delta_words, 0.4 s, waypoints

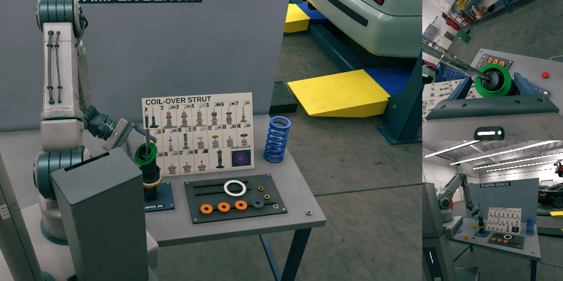R -165 834 986, 86 47 -19, -46 57 -68, 96. Base. Camera 1053, 4 62 79, 100 -6 0

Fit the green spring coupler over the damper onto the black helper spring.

R right 2 tipaway 0 close 20 B500500500
